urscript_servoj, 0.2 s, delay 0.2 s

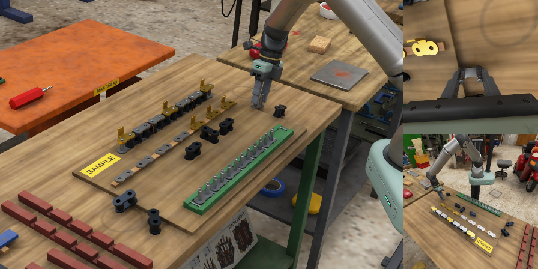R joints 26 47 -39 102 51 56 -51, 376 -388 32, 14 18 -97, -64 -73 -23, 41. Torso joints 543. Camera 727 1237 887, -10 -85 -52, -99 7 8
servoj([0.4578, 0.8257, -0.6799, 1.7725, 0.8851, 0.9837, -0.8876])
rq_move(161)
set_torso([0.543])

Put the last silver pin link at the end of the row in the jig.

servoj([0.3690, 0.7070, -0.7362, 1.8438, 0.8041, 0.9950, -0.8204])
rq_move(184)
